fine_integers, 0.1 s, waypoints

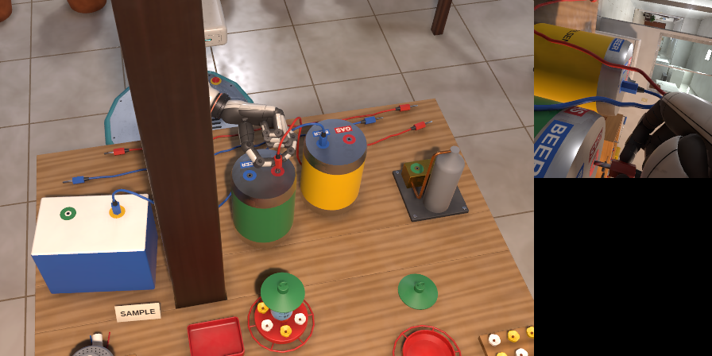R 889 211 273, 86 25 -43, -24 97 8, 4, tips 21 48 155, 26 83 156, 9 64 89, -14 61 79, -32 60 72. Base. Camera 1889 -34 1563, -59 13 -79, 19 98 1
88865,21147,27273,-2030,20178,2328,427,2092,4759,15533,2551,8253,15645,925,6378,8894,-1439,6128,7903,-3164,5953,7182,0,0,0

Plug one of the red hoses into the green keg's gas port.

88874,21139,26618,-2030,20177,2325,0,2665,6565,14721,2852,6754,14937,924,6425,8871,-1448,6154,7872,-3071,5966,7198,4,-9,-9
